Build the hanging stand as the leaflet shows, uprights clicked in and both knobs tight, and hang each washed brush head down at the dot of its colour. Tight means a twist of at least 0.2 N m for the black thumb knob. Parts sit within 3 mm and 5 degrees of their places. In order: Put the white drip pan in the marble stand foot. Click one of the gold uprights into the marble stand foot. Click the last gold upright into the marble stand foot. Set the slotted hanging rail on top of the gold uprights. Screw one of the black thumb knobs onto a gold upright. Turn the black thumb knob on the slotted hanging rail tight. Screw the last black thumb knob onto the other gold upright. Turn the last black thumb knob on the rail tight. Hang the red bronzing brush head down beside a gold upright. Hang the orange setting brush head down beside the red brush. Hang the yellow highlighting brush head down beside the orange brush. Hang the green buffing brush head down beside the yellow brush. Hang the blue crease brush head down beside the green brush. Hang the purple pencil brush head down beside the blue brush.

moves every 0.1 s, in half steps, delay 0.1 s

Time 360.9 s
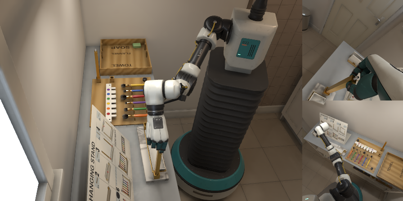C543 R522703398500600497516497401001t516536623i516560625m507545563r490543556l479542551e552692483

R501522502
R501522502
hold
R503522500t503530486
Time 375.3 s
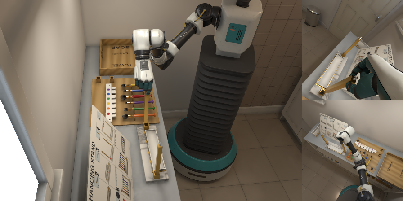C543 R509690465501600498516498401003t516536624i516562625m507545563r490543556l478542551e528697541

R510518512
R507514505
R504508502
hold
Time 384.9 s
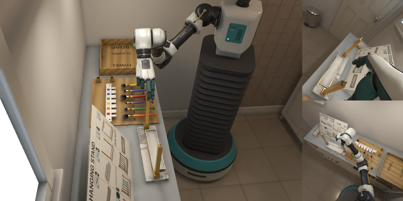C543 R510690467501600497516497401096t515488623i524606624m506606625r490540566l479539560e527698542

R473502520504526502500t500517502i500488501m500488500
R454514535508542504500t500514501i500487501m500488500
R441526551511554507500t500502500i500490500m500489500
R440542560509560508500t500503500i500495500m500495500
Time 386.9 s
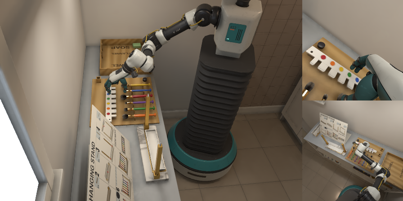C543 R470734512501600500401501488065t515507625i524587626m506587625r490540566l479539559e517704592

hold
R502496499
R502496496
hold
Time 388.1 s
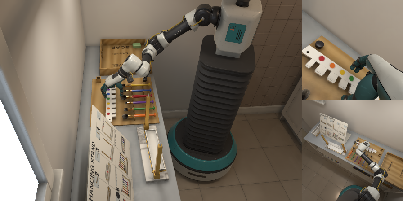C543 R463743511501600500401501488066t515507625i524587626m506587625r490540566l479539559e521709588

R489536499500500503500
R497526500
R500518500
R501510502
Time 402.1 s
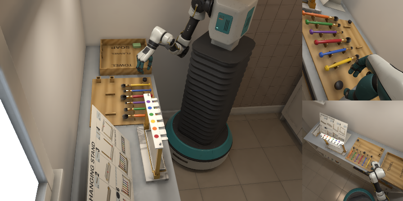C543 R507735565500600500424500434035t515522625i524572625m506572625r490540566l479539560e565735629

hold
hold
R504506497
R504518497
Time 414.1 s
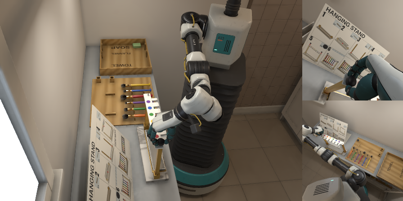C543 R522694398500600499401500488023t515528624i524565626m506566625r490543556l478542551e562673476

R503496503502440499500
R503496503502422499500
R503496503500404500500i500499500m500499500
R501496504498392501500
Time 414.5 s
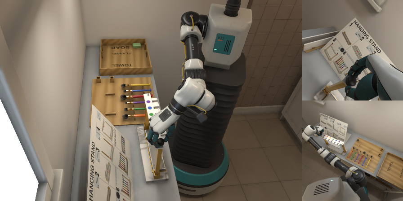C543 R522694398501600501423501436025t515528624i524567625m506568625r490543556l478542551e561686480

R500496503498388501500i500498500
R501496502499384498500
R503494500499382498500
R501494502499384498500i500498499
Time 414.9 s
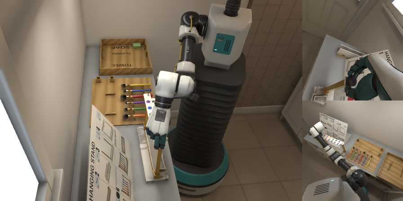C543 R522694398500600501499501400024t515527624i524566626m506567625r490543556l478542551e548688482

R501494502499390498500t500498500i500495499m500497500r500498507l501498506
R503494503499462498500i500499500m500496500r500497510l501497509
R503496503499554498500i500501500m500496500r500498509
R505498503500604500500i499499500m501500500
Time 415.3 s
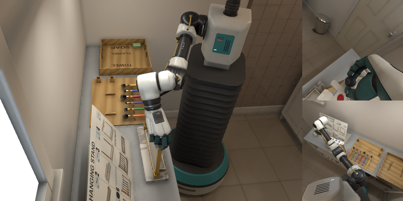C543 R522694398500600500525500403025t515525624i524565625m506565625r490540565l479539559e543686482

R505496503501618502500t501506499i499496499m500498499r500501500l500501500
R503496503503618500500t501512498i499494499m500495498r500500497l500500498
R501496502501618502500t501514497i499493498m499492497l501500497
R500496503501616502500t501511497r500500497l501500497
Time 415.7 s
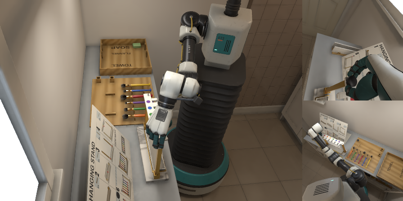C543 R522694398502600500442501419021t515529624i524563625m507566626r490540563l479539558e558688481

R501496504503612503500i499493498m499491497r500500497
R501496504503590503500t500509498r500500497l501500498
R501496504501564502500t499510497r500500497l500500498
R502496506501548502500t499511497l500500498
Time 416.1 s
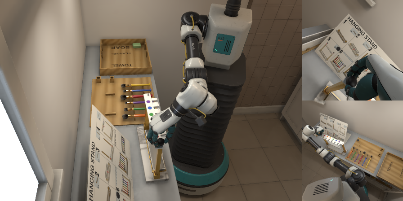C543 R522694398501600500404501473020t516529624i524563625m506565625r490540560l479539555e562677477

R502496506501544502500r500501497l500500498
R504496505502542499500l500501498
R504496505502532499500t499508498i499496499m500495498r500500499
R502496506502500499500t500502500i500499500m500499500r500499501l500500501
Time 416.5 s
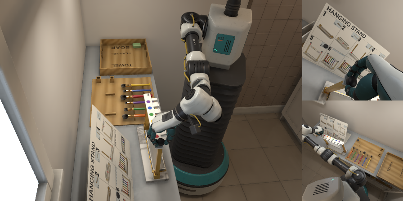C543 R522694398501600500400501503020t516529624i524563625m506565626r490541557l479540552e562665475

R504496507500470500500t500498500i500502500m500501500
R504496507500458500500m500502500
R504496505501456502500
R503496503500454500500
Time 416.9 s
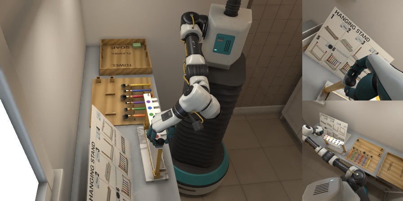C543 R522694398500600500403500477025t516527624i524566625m506567626r490540559l478540554e562676477

R504498502502434499500
R504498502502410499500
R503498503499394498500
R500498503497386500500t500501500
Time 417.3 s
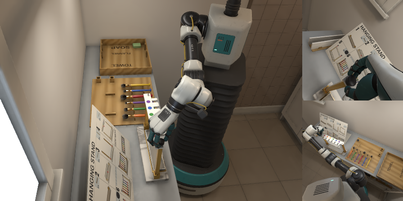C543 R522694399501600501435501424025t516527624i524566625m506568626r490540559l478540554e559687481

R501496502498384501500i500498500
R503496503500384500500i500497499
R503494503499382498500
R501496502499382498500t499500501i499498500m500498500r500500502l500500502
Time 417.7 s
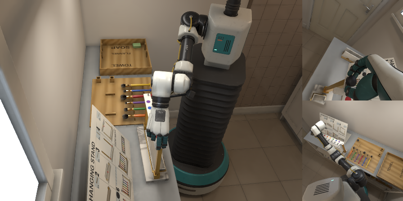C543 R522694399500600501517501401024t516527624i524564625m506568626r490540559l478540554e544687482

R501494502499444498500t499499500i499501500m500494499r500501507l500500506
R503494503500538497500t499499500
R505498503502598499500t500501500i500499500m500499500
R505496503500616500500t500507499i500497500m500498499l501500500
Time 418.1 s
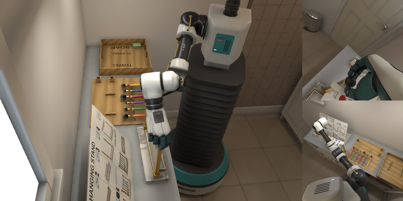C543 R522694398501600501508501400024t515526624i523565625m506565626r490541565l478539559e546688482

R503496503500620500500t501512498i500494499m500495498r500500497l501500498
R501498502501620502500t501515496i499493498m500492496
R501498502503616503500t501512497m500491496l501500497
R501496502503612503500t501513496i499493498m499490496r500500497
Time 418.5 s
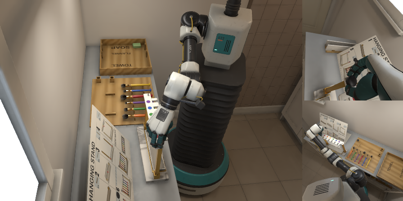C543 R522694398501600500429501430020t515529624i524564625m507566625r491540563l479539557e560687480

R501496504501598502500m499490497l500500498
R501496504501570502500r499500497l500500498
R501496504501550502500r499500497l500500498
R504496505501544502500
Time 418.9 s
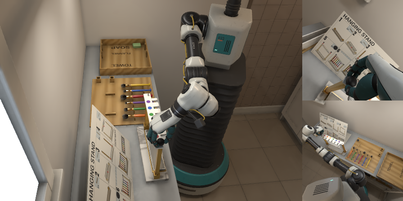C543 R522694398501600500402501480020t516529624i524563625m506565626r490540559l479540554e562675476

R504496505501544502500r500501497l500501498
R504496505500536500500t500509498i499496499m500494498r500501499
R504496505500504500500t500503500i500499500m500498500r500500501l500500501
R504496505502472499500t500499500i500501500m500501500
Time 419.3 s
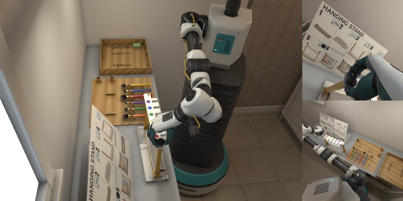C543 R522694398500600500400500500021t516528624i524564625m506565626r490541558l478540553e562667475

R504496505502458499500t500498500i500502500m500502500
R504496505500456500500
R503496503498456501500
R503498500500438500500t499501500
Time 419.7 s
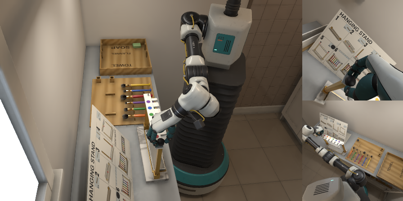C543 R522694399500600500405500469025t517526624i524566625m506567626r490540559l478540554e562679477

R501498502500414500500
R503498503499396498500
R501496504499386498500
R501496502500382500500
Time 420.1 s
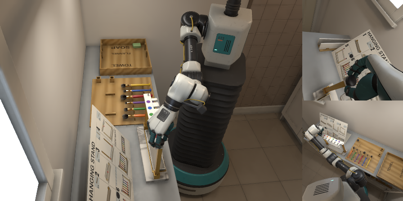C543 R522694399501600501442501419024t516527624i524566625m506567626r490540559l478540554e559687481

R501496502500384500500
R501494502499384498500
R501494502499382498500
R503494503497408497500
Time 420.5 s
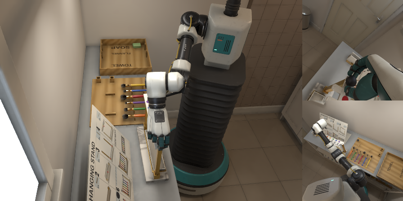C543 R522694398499600501535501406025t516527624i524566625m506567626r490540559l478540554e541684482

R503494503499456496500
hold
R503496503500500500500t500500499
hold
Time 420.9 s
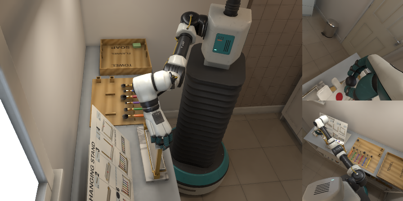C543 R522694399501600500553500415025t516527624i524566625m506567626r490540559l478540554e538680481

hold
hold
R503496500501548502500t499503501i499495500m500493499r500500507l501499506
R504494502501598502500
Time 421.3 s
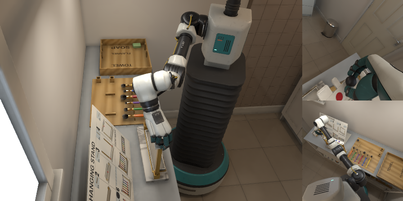C543 R521694398500600501540500409024t516527624i524566626m506566626r490540561l479539555e540682482

R507496502500614500500t499500501i499500500
R504496502501616502500t501503499i499498499m500498499r500500501l500500501
R504496502501620502500t502509497i499496498m500496497r500500498l500500498
R504496502501618502500t503515496i499493498m500493497r500500497
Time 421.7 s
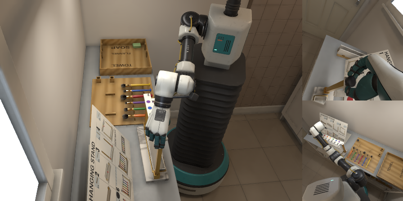C543 R522694398502600501456501410022t514528624i524564625m506565626r490540565l479539559e555689482

R504496502501612504500i499493498r500500497l501500497
R504496502501608504500m499492497r500500497l501501497
R504494502500586503500i499493498r500500497
R504494502501560502500r500500497l501500498
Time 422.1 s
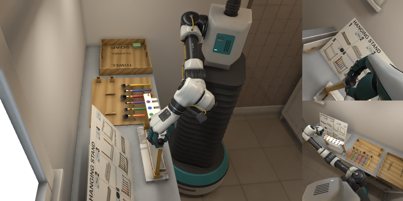C543 R522694398501600500406501465020t515529624i524564625m506564625r490540561l479540556e562679478

R503494503501546502500r500500497l500500498
R504494502501542502500
R504494502500542500500r500501497l500500498
R504494502500530500500t501508498i499496499m500496498r500500499
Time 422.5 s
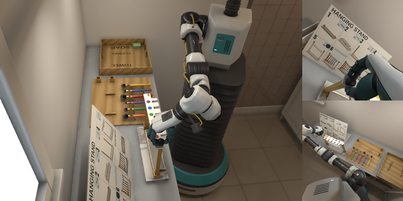C543 R522694398501600501400501498020t515529624i524564625m506564625r490540558l479540553e562666475

R504494502500496500500t500501500i500499500m500499500r500500501l500500501
R503494503498468501500t500498500i500502500m500502500
R504496505498458501500t500497500i500502500m500502500
R504496505500458500500
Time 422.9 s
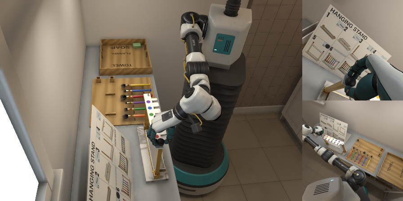C543 R522694398500600500401500484024t515527624i524566625m506566626r490540559l478540554e562673476

R503496503500456500500t500499500
R501498502500436500500
R503500503500410500500t500501500
R503498503500396500500
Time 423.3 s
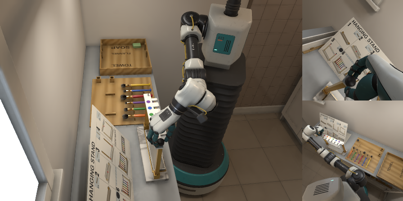C543 R522694398501600501421501439026t515526624i524567625m506567626r490540559l478540554e561685480

R500496503500388500500
R501496502499384498500
R501496502499382498500m500501500r500500501
R501496502500382500500r500500502l501500501
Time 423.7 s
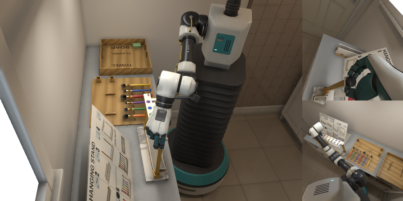C543 R522694398500600501495501400025t515526624i524567625m506567626r490540560l478540554e549689482

R501496502500384500500t500501500i500499500m501498500r500500504l501500503
R503494503500444497500t500505500i500495500m501494500r500500506l500500505
R503494503500538497500t499500500
R505498503500598500500t500499500i500499500
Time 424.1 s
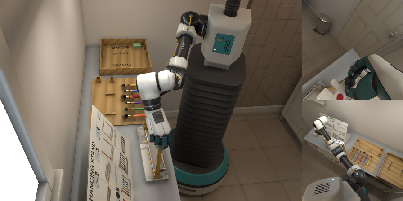C543 R522694398500600501528501404023t515527625i524565626m507564626r490540566l479539559e542684482

R505498503500614500500t501506498i499498499m500497498r499500500
R504498505500618500500t503514497i499496498m499495497r500500497l500500498
R503498503501620502500t502516496i499493498m499492496r500500497l501500497
R501498502503616503500m499491496r500500497
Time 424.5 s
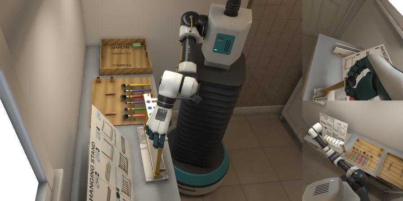C543 R522694398501600500445501417021t515529624i524564625m506566626r490540564l479540558e557689481

R501496502503610503500t501512497m500490496r500500497l501501498
R503496503503596503500r500500497l501500498
R503496503501570502500m500491497r500500497l500500498
R503496503501550502500
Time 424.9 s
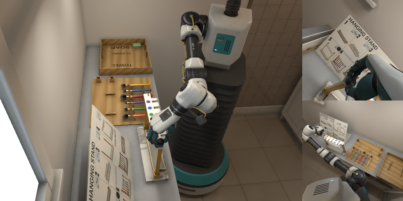C543 R522694398501600500404501471020t515529624i524563625m507565625r490540561l479540555e562677477

R503496503501544502500t502513496r500501497l500500498
R504496502500542500500
R504496502500538500500t501511497i499495498m499493497
R503496503500510500500t500504499i500498499m500497499r500500501
